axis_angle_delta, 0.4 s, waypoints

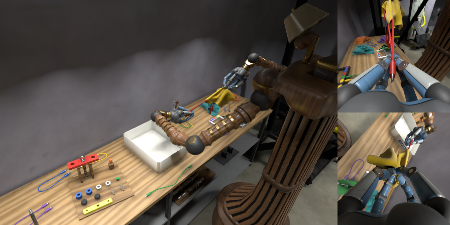R 483 32 417, 11 67 -74, 98 7 21, 7, tips 0 -5 177, 12 6 179, 2 22 172, -11 9 178. L 540 326 258, -20 -97 -13, -71 6 70, 0, tips 0 7 182, 9 -2 183, -1 -9 182, -11 0 182. Base. Camera -479 1331 1170, 66 -52 -54, -59 -81 5

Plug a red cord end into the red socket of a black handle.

right position: 0.0 -0.3 0.2; rotation: 0.33 -0.49 -0.81 0.5; gripper: 0.1; thumb: 0.0 2.7 -2.2; index: -4.3 -0.7 -3.7; middle: -0.2 -2.5 -1.7; ring: 4.4 -0.9 -3.6
left position: 0.2 1.0 -0.1; rotation: -0.91 0.22 0.36 0.4; thumb: 0.0 -4.1 -2.8; index: -5.5 0.2 -4.5; middle: 0.1 5.1 -4.4; ring: 5.0 0.0 -4.4
base: 0.0 0.0 0.0
